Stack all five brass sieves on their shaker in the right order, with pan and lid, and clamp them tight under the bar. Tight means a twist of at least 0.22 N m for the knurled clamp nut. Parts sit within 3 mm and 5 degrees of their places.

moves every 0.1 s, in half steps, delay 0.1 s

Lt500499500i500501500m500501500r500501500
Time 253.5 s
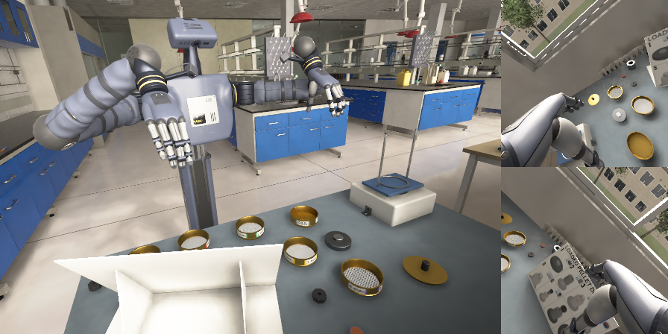C522 R459545380500600500553500415096t515488623i521606624m504606625r487607622l472604602e375535404 L558539456500600500447500585096t515512623i521394624m504394625r487393622l472396602e575529542

L494520498498498499500t500491501i500509501m500509500r500509500l500507504
L482554497495494496500t500489501i500513501m500512500r500512500l500509505
L475584497494492495500t500485501i500514501m500512500r500512500l500509504
L471600496492490494500t500487500i500512500m500512500r500512500l501510504
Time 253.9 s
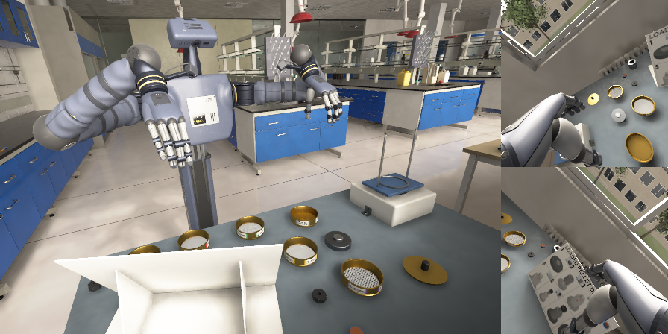C522 R459545379500600500553500415096t515488623i521606624m504606625r487607622l472604602e375535404 L555550456502600497444503583079t515501624i521407625m504405625r488405622l472404607e575533544

L470606498490486493500t500487500i500512500m500512500r500512500l501508503
L468610499490484493500t500487500i500511500m500512500r500512500l500513502
L469610502489482492500t500487500i500512500m500512500r500512500l500513500
L469610505490480490500t500490500i500512500m500512500r500512500e492550484
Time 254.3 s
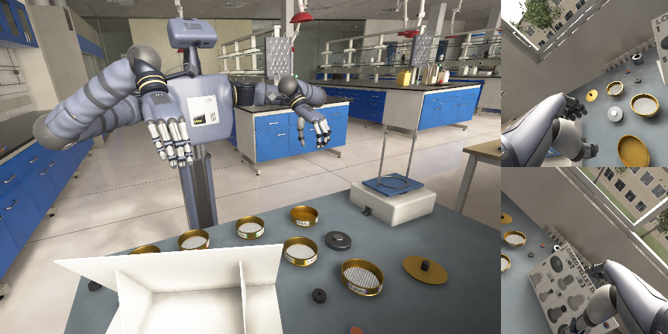C522 R459545379500600500553500415096t515488623i521606624m504606625r487607622l472604602e375535404 L548576455509599490434514574045t515483624i521424626m504422625r488421622l473421609e574543544

L469608509490478490500t500491500i500512500m500512500r500512500l500509499e491554481
L468608514488480489500t500492500i500506500m500507500r500507500l500505500e484562478
L465608517488484489500t500498500i500504500m500505500r500505500l500506500e480566480
L463606517491488489500t500497500m500503500r500503500l500505500
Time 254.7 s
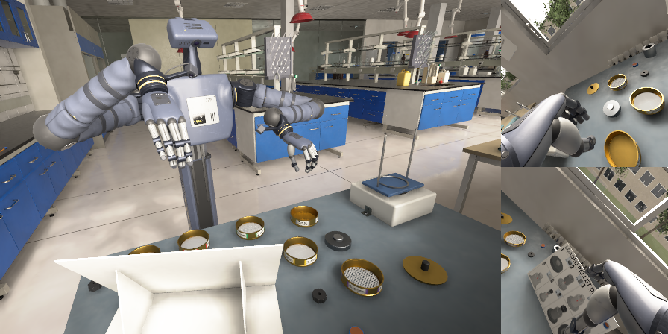C522 R459545379500600500553500415096t515488623i521606624m504606625r487607622l472604602e375535404 L542596457518597484427524564029t515475624i521432626m504431625r488431622l473427609e571556540

L465606517493492490500t500496499i500504499
L469606515493494490500t501483495i500509497m500505498
L476596512495496494500t500495499i500503499m500502499e475552494
L484578508497498498500t501489497i500505499m500504499e481536496
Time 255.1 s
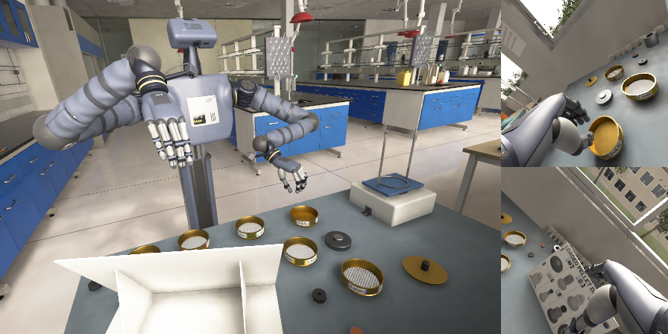C522 R459545379500600500553500415096t515488623i521606624m504606625r487607622l472604602e375535404 L535618461525595481425531559012t516465622i521439624m504435624r488433622l472431609e565569538

L492548504498500499500t499508503i500494502m500498501e488520499
L496522502
hold
hold
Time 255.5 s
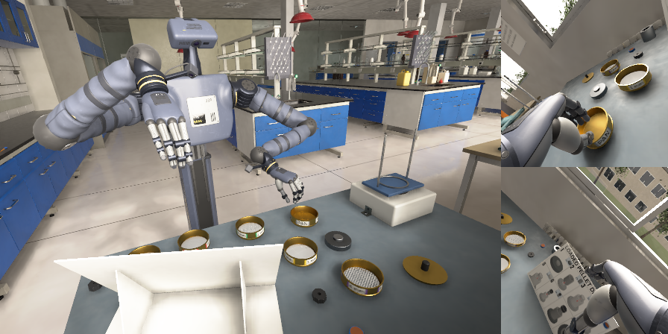C522 R459545379500600500553500415096t515488623i521606624m504606625r487607622l472604602e375535404 L534625461525595480426532559022t515471624i521434626m504434625r488433622l472431609e563572538

L501502498
L501522496
L499544494500500497500
L498554496
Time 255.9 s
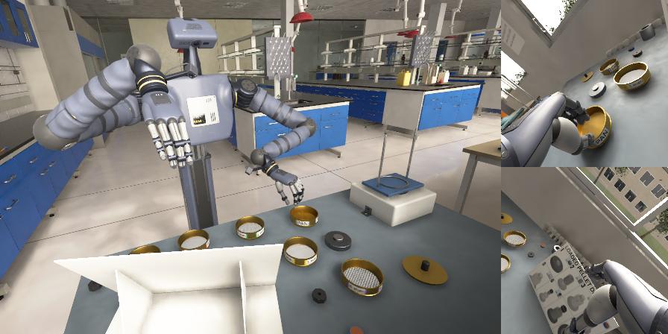C522 R459545380500600500553500415096t515488623i521606624m504606625r487607622l472604602e375535404 L534630460526594480426533559024t515472625i521434626m504434625r488433622l472431609e562574538

L498552499
L499542502e491510496
L499530502
L500514500
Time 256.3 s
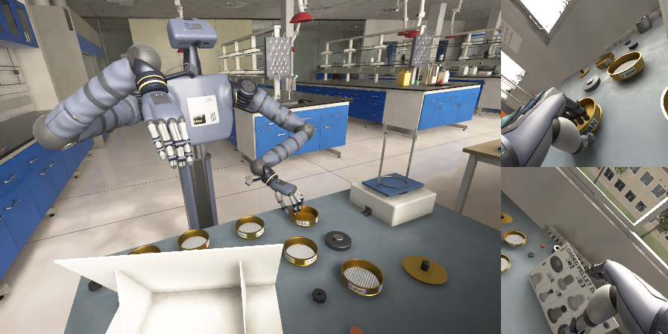C522 R459545380500600500553500415096t515488623i521606624m504606625r487607622l472604602e375535404 L534639460526594480426533559024t515472625i521434626m504434625r488433622l472431609e560577537

hold
hold
Lt500494500i500505500m500504500r500504500l500504500
Lt500493500i500506500r500505500l500505500
Li500506500m500505500r500505500
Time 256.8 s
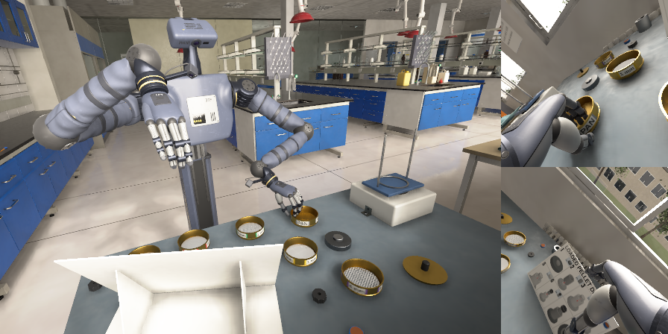C522 R459545379500600500553500415096t515488623i521606624m504606625r487607622l472604602e375535404 L534639460526594480426533559016t515468625i521437626m504436625r488436622l472434609e560578537

Lt500494500i500506500m500505500r500505500l500505500
Lt500495500i500506500m500505500r500505500l500504500
Lt500495500i500506500m500505500r500505500l500505500
Lt500499499i500507499m500505500r500505500l500499500
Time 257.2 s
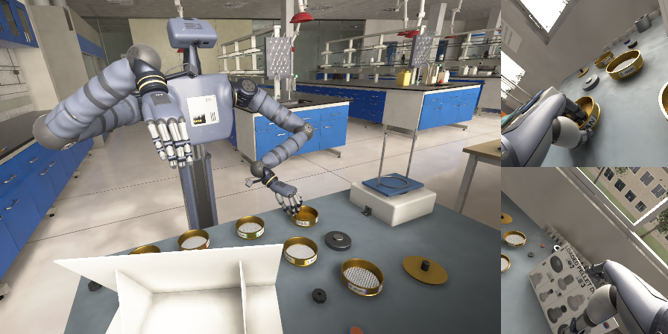C522 R459545379500600500553500415096t515488623i521606624m504606625r487607622l472604602e375535404 L534639460526594480426533559005t515463625i521444626m504442625r488442622l472439609e560577537

Li500502499m500505500r500505500
Lm500505500r500505500
Lt500495499i500503499m500500499r500507500l501500500
L500500500t501489497i500507498m500500499
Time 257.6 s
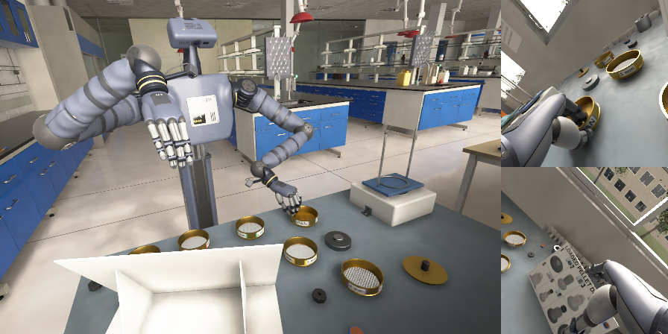C522 R459545379500600500553500415096t515488623i521606624m504606625r487607622l472604602e375535404 L534639460526594480426533559003t515464624i521445626m504448625r487447622l473437609e560577537

Lt502483495i499510497m500501499r500503499
L500496500t501486495i499508497m500501499r501504498
L500472500t501487496r501505498
L501446498t501488496r501505498
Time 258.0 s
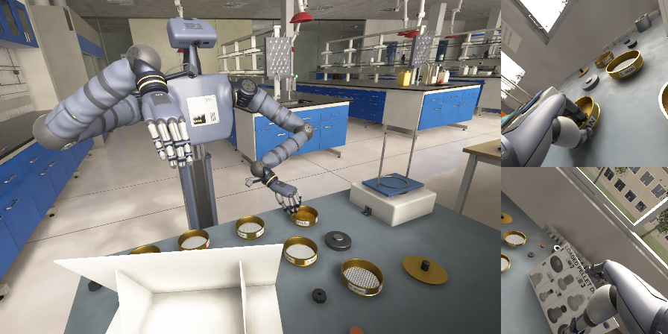C522 R459545379500600500553500415096t515488623i521606624m504606625r487607622l472604602e375535404 L534637460526594480426533559001t515462624i521445626m504448624r487448623l473438609e560577537

L500436500500498500500
L499440502t500488496e514480495
L500462500t500486495i500510496
Lt500485494m500501500
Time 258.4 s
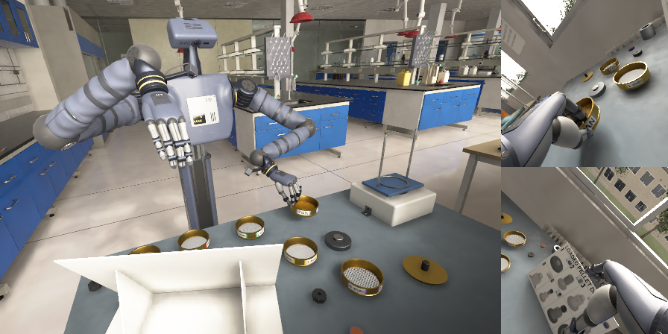C522 R459545379500600500553500415096t515488623i521606624m504606625r487607622l472604602e375535404 L534626460526595480425533558001t515462624i521446626m504448623r487449623l473438609e563573537

Lt501483494i499511496r501505498
hold
L502496501t500483494r501505497
L513476507t500484494
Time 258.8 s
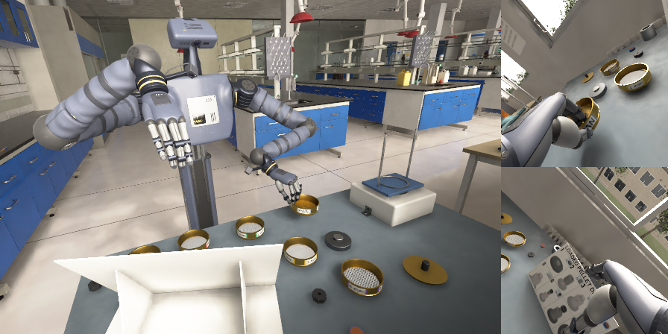C522 R459545379500600500553500415096t515488623i521606624m504606625r487607622l472604602e375535404 L534626460526595480425533558000t516462624i521445626m504448624r488449623l473438609e563573537

L528454513
L550450524498498499500
L568458532500496500500
L583466538500496500500e525432575
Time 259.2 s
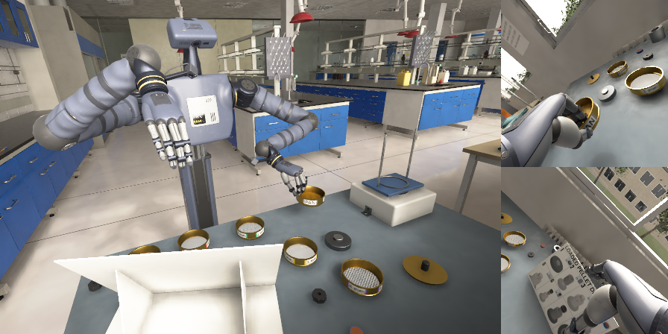C522 R459545379500600500553500415096t515488623i521606624m504606625r487607622l472604602e375535404 L544617465526595480425533557000t515462624i521445626m504448624r488449622l473438609e568564546

L591470541e519424583
L594476544498498499500e511424587
L595478547
L595480547500498500500
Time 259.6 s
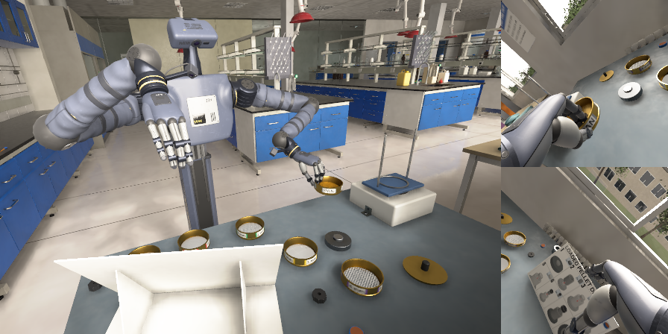C522 R459545379500600500553500415096t515488623i521606624m504606625r487607622l472604602e375535404 L564611474526594480424533556000t515462624i521445626m504448624r488449622l473438609e570548565

L595480547
L596480545
L599480545
L599480540500502497500
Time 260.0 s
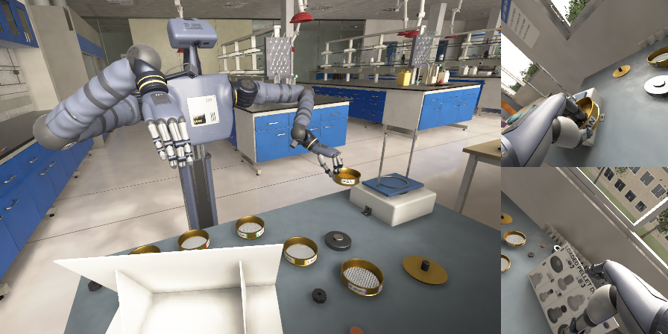C522 R459545380500600500553500415096t515488623i521606624m504606625r487607622l472604602e375535404 L585608483526595481423532555000t515462624i521445626m504448624r488449622l473438609e566536579

L599478535
L597478526500502500500
L594476517500502500500
L588474502
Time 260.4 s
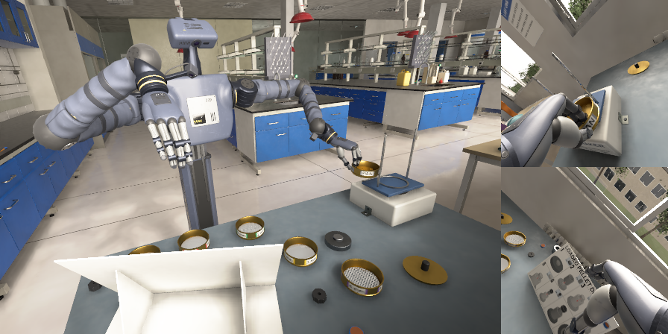C522 R459545380500600500553500415096t515488623i521606624m504606625r487607622l472604602e375535404 L606603489526595481424532557000t515462624i521445626m504448624r488449622l473438609e564531585

L577474486498502499500t499484494r500504498
L564478473
L553484464501502498500
L541496461
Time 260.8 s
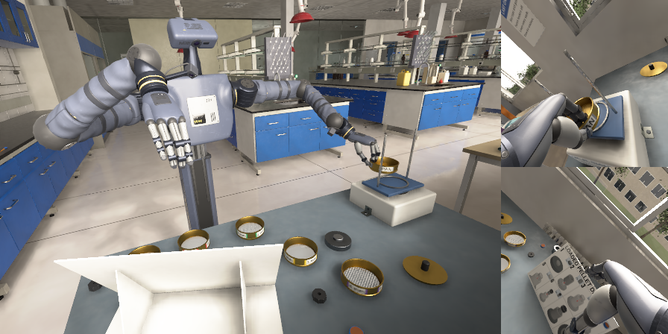C522 R459545380500600500553500415096t515488623i521606624m504606625r487607622l472604602e375535404 L620599484526595480425532558000t515462624i521445626m504448624r487449622l473438609e566534580

L531512464
L518530476498500499500
L507540487
L502528497
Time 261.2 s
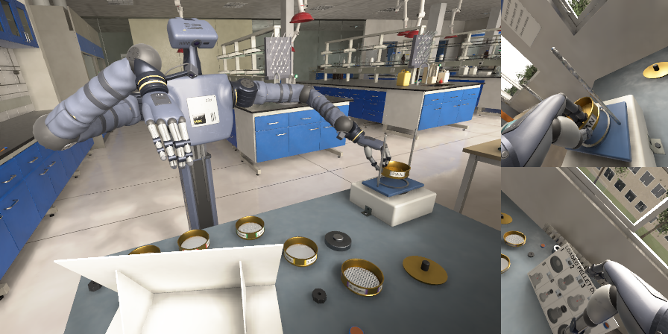C522 R459545379500600500553500415096t515488623i521606624m504606625r487607622l472604602e375535404 L625605478525595480426532558000t515462624i521445626m504448624r487449622l473438609e569539574

L501510498
hold
hold
hold
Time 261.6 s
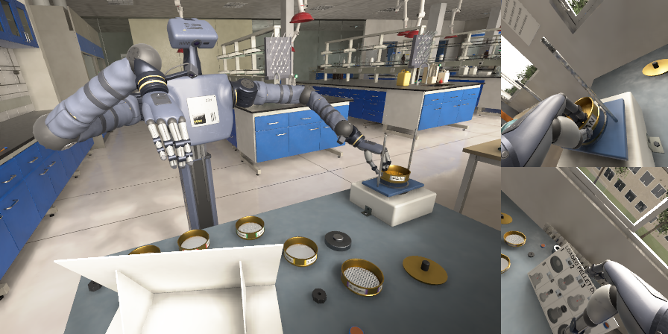C522 R459545379500600500553500415096t515488623i521606624m504606625r487607622l472604602e375535404 L625606478526594480426533558000t515462624i521445626m504448624r487449622l473438609e569540573

hold
L498512499500500497500t498485495r501505497
L496524495501500496500
L496526495501500496500
L501518498
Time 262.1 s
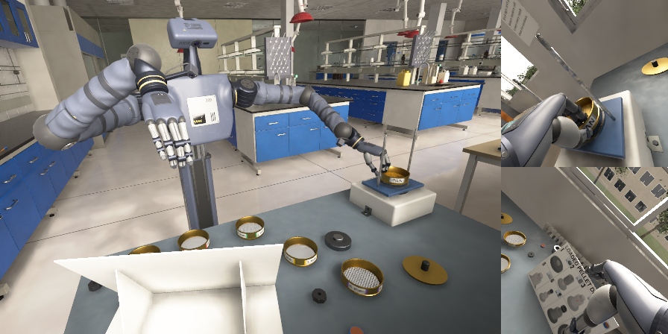C522 R459545380500600500553500415096t515488623i521606624m504606625r487607622l472604602e375535404 L625610477527594480426534558000t515462625i521445626m504448624r487449621l473438609e569542572

L500510500
hold
Lt499484494r501503498
hold
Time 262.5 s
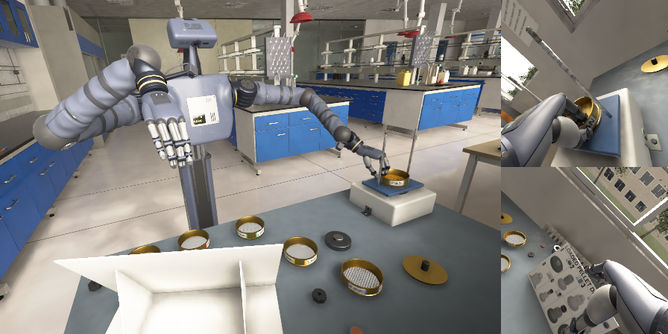C522 R459545380500600500553500415096t515488623i521606624m504606625r487607622l472604602e375535404 L625612477528594480426535558000t515462625i521446626m504448624r487449621l473438609e569542571

hold
L500500500502500501500
L499500502503500502500
L500500503503500502500
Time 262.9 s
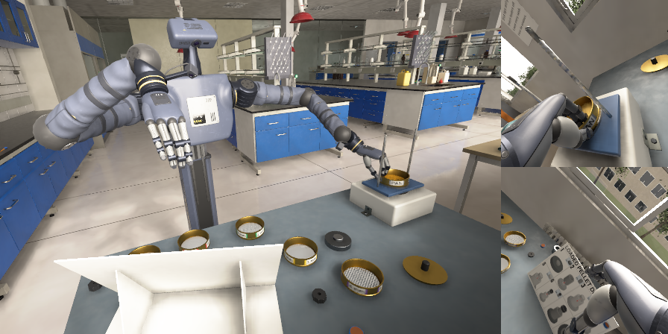C522 R459545380500600500553500415096t515488623i521606624m504606625r487607622l472604602e375535404 L625612478527594481426533559000t515462624i521445626m504448624r487448621l473438609e569542571

L500498503502500504500
L500498503504500505500
hold
L499498502502500501500
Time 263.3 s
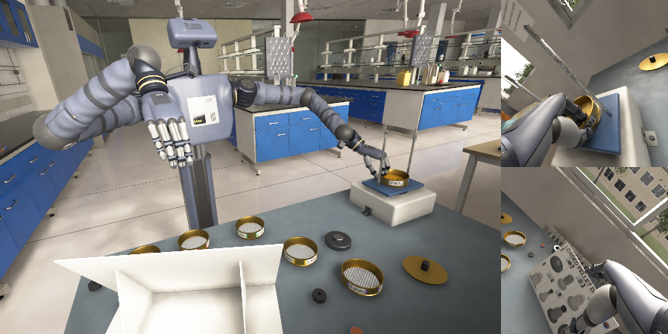C522 R459545379500600500553500415096t515488623i521606624m504606625r487607622l472604602e375535404 L625612478524595483425530559000t515462624i521446626m504448624r487448621l473438609e569542571

hold
hold
L500500500t499489496i500508497r501503499
Lt500496499i500503499r500501500
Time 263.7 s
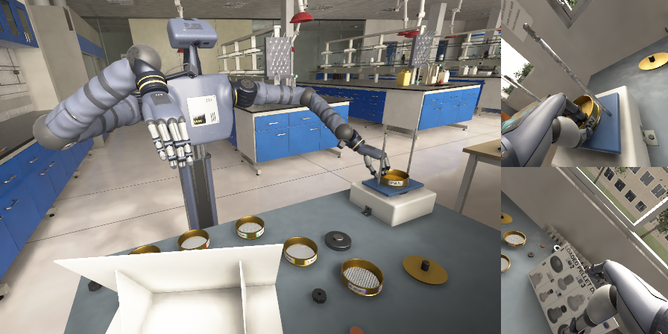C522 R459545379500600500553500415096t515488623i521606624m504606625r487607622l472604602e375535404 L625612478524596483425529559000t515462624i521446626m504448624r487448621l473438609e569542571

Lt500501500i500499500m500499500r500499500l500499500
Lt500502500i500498500m500498500r500498500l500497500
Lt500503500i500497500m500496500r500497499l500496500
Lt500504500i500496500m500495500r500496500l500495500
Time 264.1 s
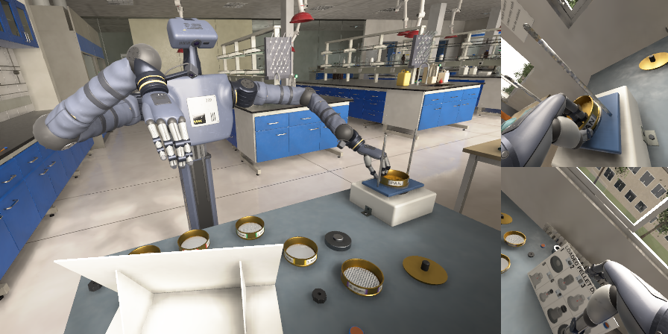C522 R459545380500600500553500415096t515488623i521606624m504606625r487607622l472604602e375535404 L625612478524596483425529559004t515464625i521443626m504446624r487445622l473435609e569542571

Lt500510500i500489499m500489501r500491499l500491500
Lt500508499i500491499m500490501r500490500l500494500
Lt500505500r500491500l500498500
Lm500497501l500503500
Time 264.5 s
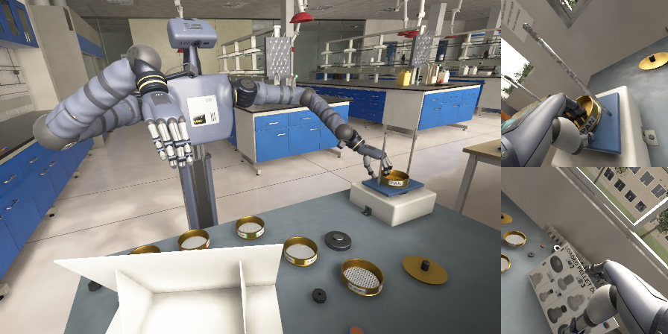C522 R459545380500600500553500415096t515488623i521606624m504606625r487607622l472604602e375535404 L625612478524596483425529559023t515472624i521434625m504435625r487435621l473428609e569542571

L500494500
L500472500
L499448502i500501500m500499500
L489444502
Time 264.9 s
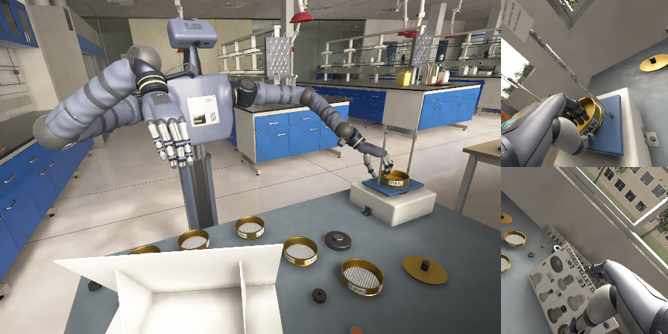C522 R459545379500600500553500415096t515488623i521606624m504606625r487607622l472604602e375535404 L625606478524596483425529559024t515473625i521433625m504434625r487433621l473431609e569540572

L476452502
L459468502
L442484502
L420500498500502500500
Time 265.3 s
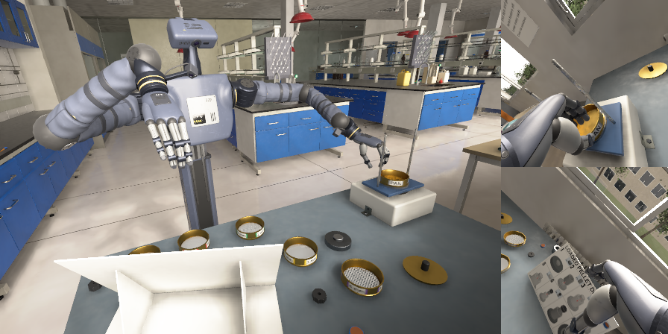C522 R459545380500600500553500415096t515488623i521606624m504606625r487607622l472604602e375535404 L616599479524596483425530559024t515473625i521434625m504433625r487433621l473431609e568536577

L401508497500504500500
L393514494499506502500
L393520491499506502500
L392522488500506500500
